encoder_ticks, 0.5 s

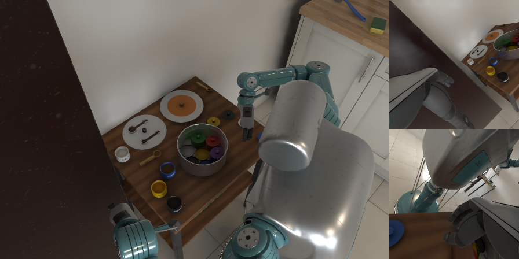R joints 52 72 -45 127 111 -81 -72, 332 -246 99, 1 1 -100, -47 88 0, 26, tips 15 26 124, 24 67 126, 7 67 126. L joints 73 96 -21 126 107 -84 17, 386 360 338, 0 0 -100, -94 34 0, 96, tips 15 12 123, 21 -106 124, 4 -106 125. Torso joints 205. Base. Camera 103 508 1116, 32 -52 -79, -85 -53 0
2640,2869,1534,3488,3312,1125,1234,26,15,26,124,24,67,126,7,67,126,2877,3138,1814,3484,3261,1095,2244,96,15,12,123,21,-106,124,4,-106,125,205,0,0,2048

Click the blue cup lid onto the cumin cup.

2495,3073,1502,3468,3364,1184,906,26,15,26,125,24,67,126,7,67,126,2877,3137,1815,3484,3260,1094,2245,96,15,12,123,21,-106,124,4,-106,125,205,0,0,2048
